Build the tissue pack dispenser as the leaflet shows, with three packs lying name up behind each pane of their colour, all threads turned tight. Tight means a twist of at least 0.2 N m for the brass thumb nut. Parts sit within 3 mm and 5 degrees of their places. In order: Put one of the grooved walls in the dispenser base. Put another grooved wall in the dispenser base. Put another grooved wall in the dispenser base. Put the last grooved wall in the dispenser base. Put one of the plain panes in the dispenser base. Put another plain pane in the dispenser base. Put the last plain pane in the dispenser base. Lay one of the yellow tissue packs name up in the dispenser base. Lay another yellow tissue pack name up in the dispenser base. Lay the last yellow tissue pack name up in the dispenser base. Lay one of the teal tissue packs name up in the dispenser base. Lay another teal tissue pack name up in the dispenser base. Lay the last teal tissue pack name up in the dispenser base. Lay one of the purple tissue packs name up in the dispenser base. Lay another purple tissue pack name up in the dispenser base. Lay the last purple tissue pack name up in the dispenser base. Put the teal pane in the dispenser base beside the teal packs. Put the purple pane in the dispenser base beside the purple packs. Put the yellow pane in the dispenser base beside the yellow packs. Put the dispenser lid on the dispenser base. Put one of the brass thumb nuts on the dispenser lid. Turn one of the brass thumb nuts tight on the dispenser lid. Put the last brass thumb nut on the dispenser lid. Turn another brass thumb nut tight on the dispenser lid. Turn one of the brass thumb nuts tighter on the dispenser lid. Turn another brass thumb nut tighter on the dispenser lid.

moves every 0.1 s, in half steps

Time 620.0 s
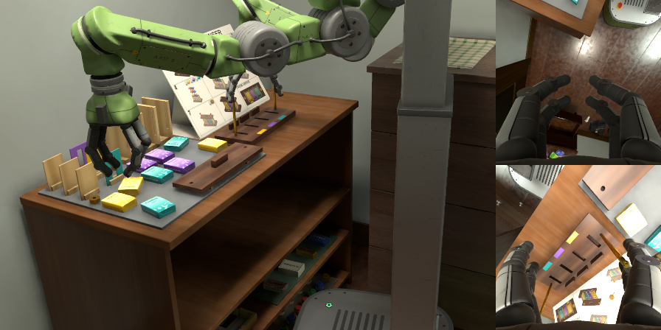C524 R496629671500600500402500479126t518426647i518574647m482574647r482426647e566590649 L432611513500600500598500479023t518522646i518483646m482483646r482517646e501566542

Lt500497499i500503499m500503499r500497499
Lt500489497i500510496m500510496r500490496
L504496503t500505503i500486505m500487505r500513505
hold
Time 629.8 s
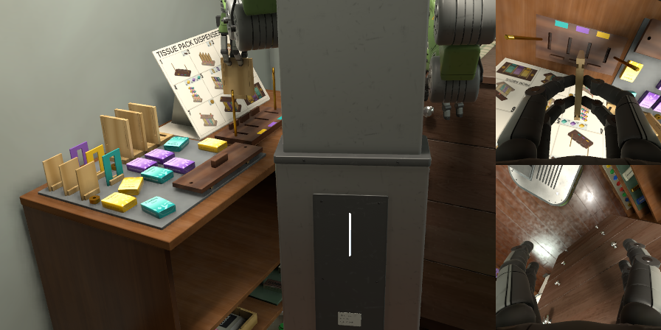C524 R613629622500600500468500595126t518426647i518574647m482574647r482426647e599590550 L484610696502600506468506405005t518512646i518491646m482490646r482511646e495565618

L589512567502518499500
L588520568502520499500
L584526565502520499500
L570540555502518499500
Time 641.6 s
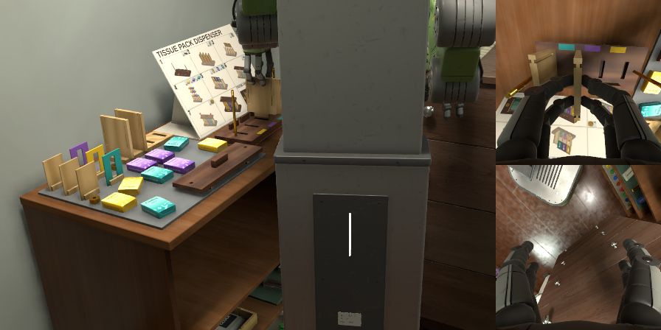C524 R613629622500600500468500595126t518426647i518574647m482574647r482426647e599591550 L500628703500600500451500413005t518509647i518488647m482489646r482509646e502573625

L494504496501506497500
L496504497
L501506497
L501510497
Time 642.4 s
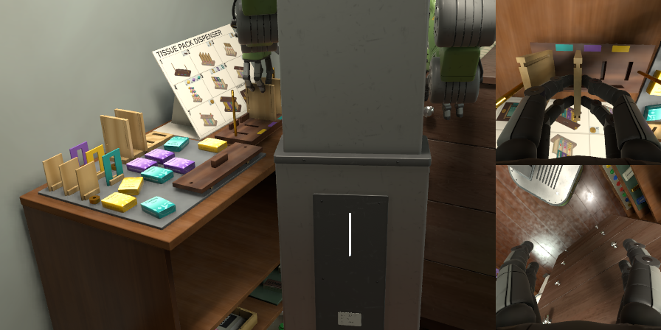C524 R613629622500600500468500595126t518426647i518574647m482574647r482426647e599591550 L500634702501600500449501414005t518509647i518488647m482489646r482509646e501575625

hold
Lt500491496i500513494m500512495r500488495
Lt500497499i500505499m500504499r500496499
Lt500501500i500499500m500499500r500501500
Lt500501500i500499500m500499500r500501500
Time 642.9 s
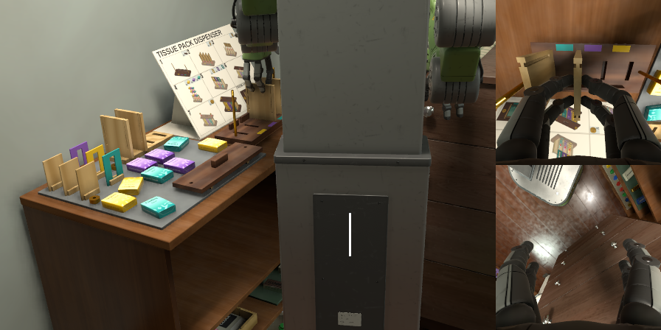C524 R613629621500600500468500595126t518426647i518574647m482574647r482426647e599591550 L500633702501600501449501414007t518510647i518487647m482487647r482511647e501575625

Lt500502500i500498500m500498500r500502500
Lt500502500i500498500m500498500r500502500
Lt500507500i500495500m500494500r500506500
Lt500508500i500493500m500493500r500508500
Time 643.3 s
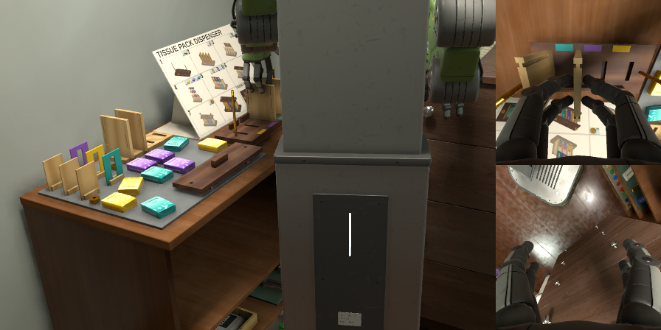C524 R613629622500600500468500595126t518426647i518574647m482574647r482426647e599591550 L500634702501600500449501414016t518515647i518484647m482484647r482515647e501575625

Li500495500m500495500
hold
hold
hold
L499496498
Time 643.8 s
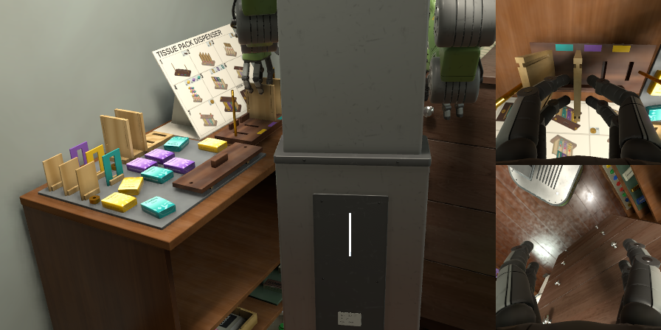C524 R613629622500600500468500595126t518426647i518574647m482574647r482426647e599591550 L500634702501600500449501414024t518520647i518480647m482480647r482520647e501575625

L499484498
L498468496
L487454491
L470452484
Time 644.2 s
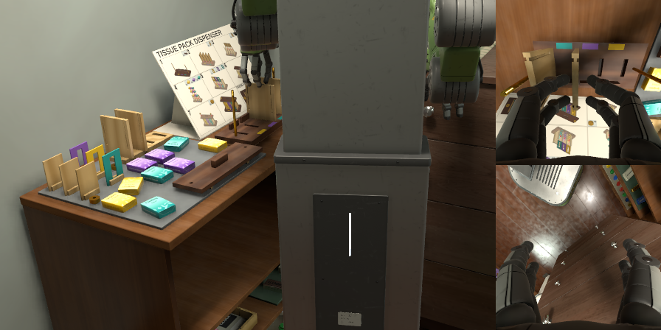C524 R613629622500600500468500595126t518426647i518574647m482574647r482426647e599591550 L498627701501600501449501414024t518520647i518480647m482480647r482520647e501574624

L440460469
L413472456
L397484451498502501500e462496468
L394490448
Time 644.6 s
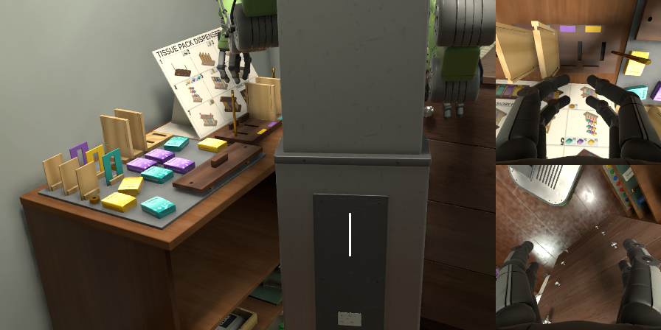C524 R613629621500600500468500595126t518426647i518574647m482574647r482426647e599590550 L480622693501600501448501414024t518520647i518480647m482480647r482520647e494573619

L394496448
L394500448
L395498450
L395500450
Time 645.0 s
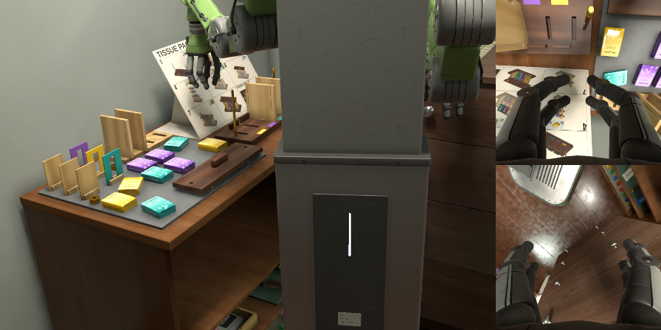C524 R613629621500600500468500595126t518426647i518574647m482574647r482426647e599590550 L457621682501600501448501414024t518520647i518480647m482480647r482520647e486574612

L395502447498502501500
L395502447
L395502447501502502500
L396500449
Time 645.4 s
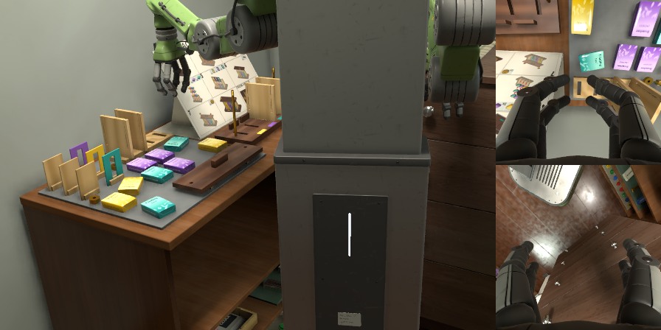C524 R613629622500600500468500595126t518426647i518574647m482574647r482426647e599590550 L435623671501600501447501415024t518520647i518480647m482480647r482520647e478573608

L396502449
L396504449
L400510451
L409514456
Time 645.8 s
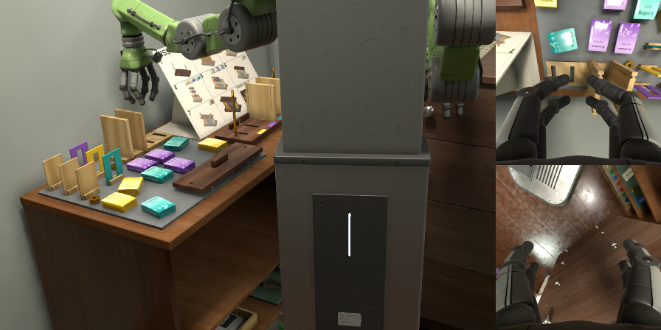C524 R613629622500600500468500595126t518426647i518574647m482574647r482426647e599590550 L413624661501600501447501415024t518520647i518480647m482480647r482520647e468572606

L433516469499502503500
L459514480
L484508490
hold
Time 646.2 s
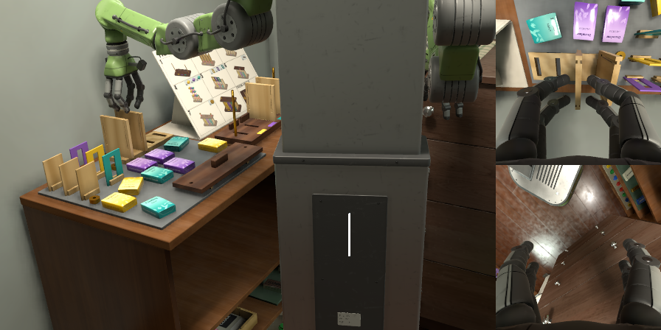C524 R613629622500600500468500595126t518426647i518574647m482574647r482426647e599590550 L405627658500600500446500416024t518520647i518480647m482480647r482520647e462571606

hold
L501496497
L501500497e498510501
L501510497
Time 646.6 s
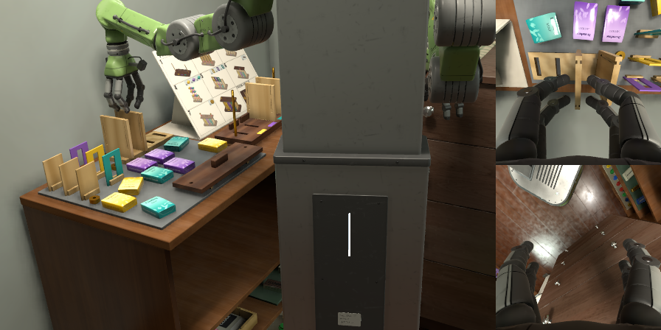C524 R613629622500600500468500595126t518426647i518574647m482574647r482426647e599590550 L405628658500600500446500416024t518520647i518480647m482480647r482520647e462572606

L502522499
L502528499
L502528499
L504516498
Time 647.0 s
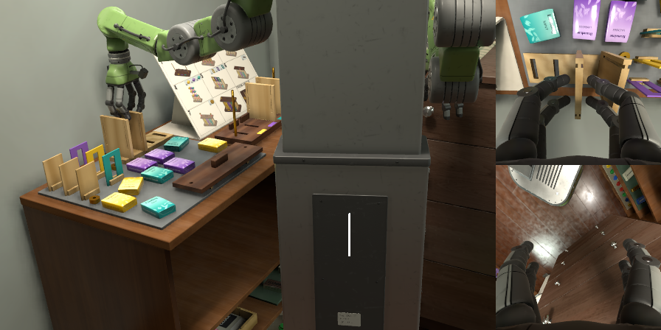C524 R613629622500600500468500595126t518426647i518574647m482574647r482426647e599591550 L405633658500600500446500416024t518520647i518480647m482480647r482520647e462574606

hold
hold
L501498497
Lt500496500i500504500m500503500r500496500
Lt500494500i500506500m500505500r500494500
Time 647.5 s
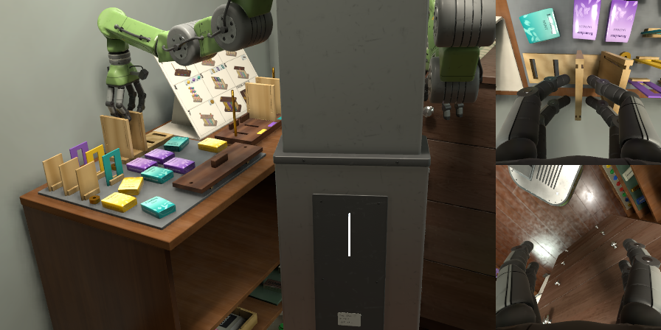C524 R613629622500600500468500595126t518426647i518574647m482574647r482426647e599591550 L405634658500600500446500416024t518520647i518480647m482480647r482520647e463575606

Lt500494500i500506500m500505500
Lt500494500i500506500m500506500r500494500
Lt500494500i500506500m500506500r500494500
Lt500494500i500506500m500506500r500494500
